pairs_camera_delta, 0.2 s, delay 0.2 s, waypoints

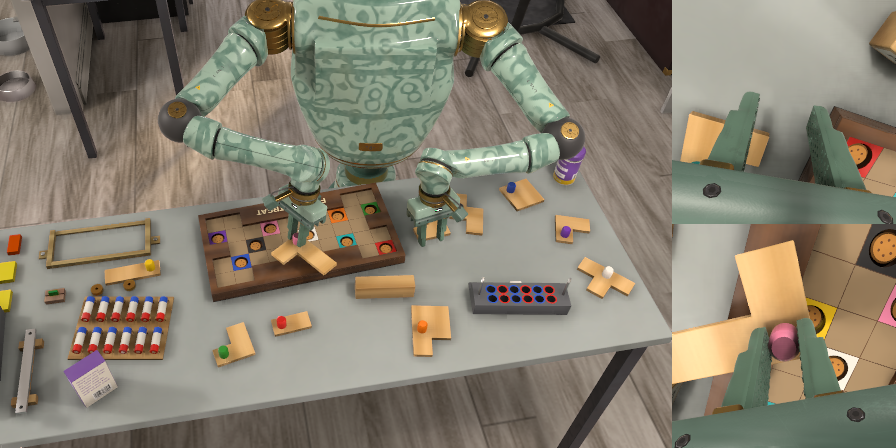R -90 31 1585, -15 75 65, -71 -53 46, 21. L 223 32 1620, 4 74 67, -93 28 -25, 37. Base. Camera 2195, 1 -65 -76

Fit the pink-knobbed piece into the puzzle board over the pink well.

R: position x=-34 y=-33 z=+31 rotation rx=+0.4 ry=+9.4 rz=+11.7 grip=-2 | L: position x=+52 y=+6 z=-4 rotation rx=-0.7 ry=+1.7 rz=+0.6 | base forward=+0 left=+0 turn_left=+0.0
